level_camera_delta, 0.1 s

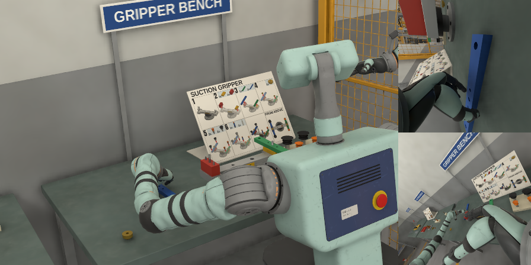R 421 433 1544, -76 12 -64, -58 34 74, 81, tips 13 -10 103, 18 89 104, 3 89 105. L -198 827 1678, -37 74 56, -83 0 -55, 29, tips 13 -11 105, 12 -68 105, 5 -36 62. Base. Camera 845, -3 36 93, 100 7 0

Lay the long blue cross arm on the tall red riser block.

R500500500500500500500t500500500 L499505503500500500501t500501500i500500500m500499499 B500500500
